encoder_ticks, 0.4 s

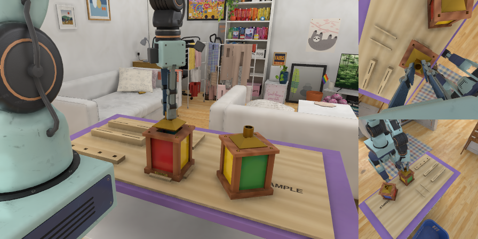R joints -3 14 -8 121 3 45 37, 422 -32 193, 0 0 -100, -70 -71 0, 23. Torso joints 403. Base. Camera -166 -337 406, 85 40 -34, 42 -91 0
2017,2213,1955,3424,2079,2555,2473,23,403,0,0,2048

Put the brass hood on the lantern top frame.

2019,2230,1957,3432,2083,2531,2470,0,403,0,0,2048
